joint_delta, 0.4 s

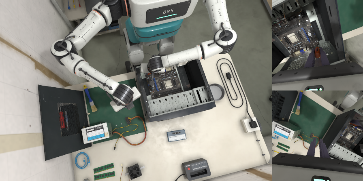R joints 103 52 -95 95 99 -94 23, 484 -281 982, 0 0 -100, -34 94 0, 16. L joints 95 -7 -106 89 -73 72 78, 301 -105 851, -19 0 -98, -24 -97 5, 20. Torso joints 345. Base. Camera 609 -260 1802, -22 5 -97, 25 97 -1

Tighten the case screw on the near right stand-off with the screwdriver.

L499499499497499500498480 B500500500
